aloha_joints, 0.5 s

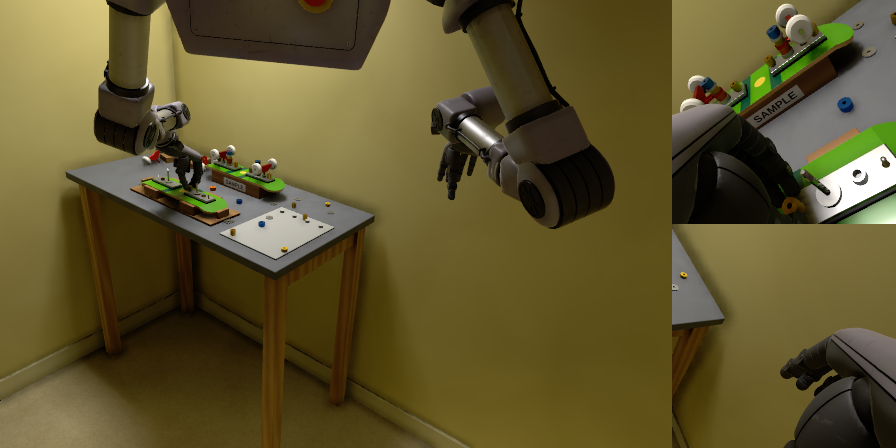R joints -36 30 139 9 -65 24, 306 -329 1006, 0 0 -100, 100 0 0, 96, tips 15 -12 123, 26 105 124, 5 106 125, -16 106 122, -40 102 103. L joints 12 18 74 38 -56 -36, 525 365 847, -1 1 -100, -91 41 1, 12, tips 16 -32 124, 22 -59 125, 5 -60 126, -12 -41 57, -27 -39 53. Torso joints 764. Base. Camera -693 -130 1348, 90 4 -43, 9 -99 8
[0.215, 0.307, 1.286, 0.656, -0.976, -0.628, 0.13, 0.016, -0.032, 0.124, 0.022, -0.059, 0.125, 0.005, -0.060, 0.126, -0.012, -0.041, 0.057, -0.027, -0.039, 0.053, -0.622, 0.517, 2.429, 0.165, -1.130, 0.426, 1.00, 0.015, -0.012, 0.123, 0.026, 0.105, 0.124, 0.005, 0.106, 0.125, -0.016, 0.106, 0.122, -0.040, 0.102, 0.103, 0.764, 0.000, 0.000, 0.000]

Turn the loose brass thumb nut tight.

[0.160, 0.097, 1.271, -0.273, -0.875, 0.633, 0.15, 0.015, -0.033, 0.124, 0.022, -0.061, 0.125, 0.005, -0.062, 0.125, -0.012, -0.040, 0.062, -0.027, -0.038, 0.057, -0.621, 0.513, 2.429, 0.163, -1.130, 0.423, 1.00, 0.015, -0.012, 0.123, 0.026, 0.105, 0.124, 0.005, 0.106, 0.125, -0.016, 0.106, 0.122, -0.040, 0.102, 0.103, 0.764, 0.000, 0.000, 0.000]
